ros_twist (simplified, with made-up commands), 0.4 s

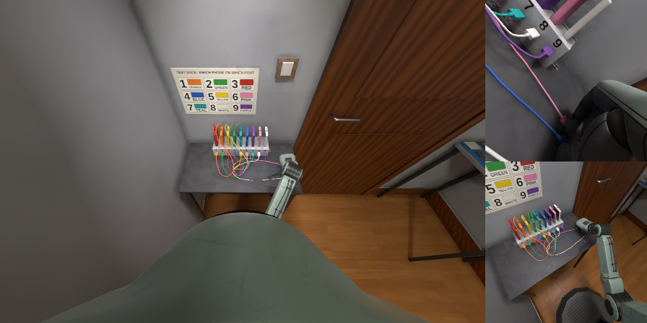R 611 -237 781, 11 -26 -96, 99 1 11, 5, tips 22 39 128, 24 73 129, 8 52 90, -14 48 79. Base. Camera 101 2 1574, 58 1 -82, 2 -100 0

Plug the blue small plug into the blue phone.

twist: {linear: {x: 0.000, y: 0.000, z: 0.000}, angular: {x: 0.00, y: 0.00, z: 0.00}}
gripper: {position: 0.000}
thumb: {thumb_x: 0.000, thumb_y: 0.010, thumb_z: 0.000}
index: {index_x: -0.001, index_y: -0.009, index_z: -0.001}
middle: {middle_x: 0.000, middle_y: 0.000, middle_z: 0.000}
ring: {ring_x: 0.000, ring_y: 0.000, ring_z: 0.000}
cmd_vel: {linear: {x: 0.000, y: 0.000}, angular: {z: 0.000}}
